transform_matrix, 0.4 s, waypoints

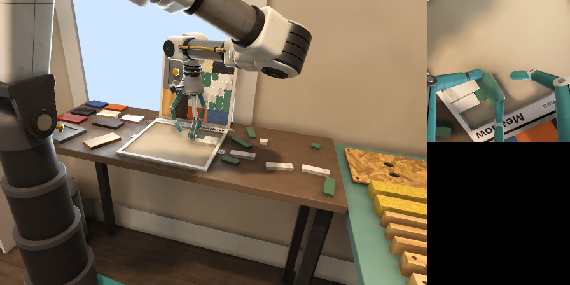R 488 -149 41, 0 5 -100, 79 61 3, 56, tips 0 -36 199, 26 15 198, -32 19 200. Base. Camera -345 -524 477, 84 28 -47, 34 -94 5
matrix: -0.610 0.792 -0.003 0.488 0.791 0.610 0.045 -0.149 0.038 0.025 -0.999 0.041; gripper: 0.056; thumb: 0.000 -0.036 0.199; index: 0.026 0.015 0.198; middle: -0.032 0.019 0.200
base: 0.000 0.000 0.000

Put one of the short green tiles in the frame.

matrix: -0.570 0.822 -0.002 0.487 0.821 0.569 0.049 -0.143 0.041 0.026 -0.999 0.038; gripper: 0.041; thumb: 0.000 -0.032 0.198; index: 0.025 0.014 0.198; middle: -0.027 0.013 0.199
